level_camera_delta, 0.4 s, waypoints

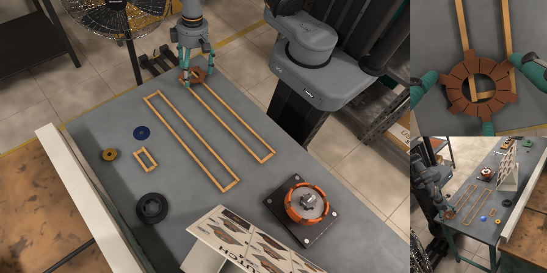R -21 739 717, 1 99 -14, -30 -13 -95, 110. Base. Camera 752, 3 85 52, 100 -3 0

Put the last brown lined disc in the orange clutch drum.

R500483501500500500490
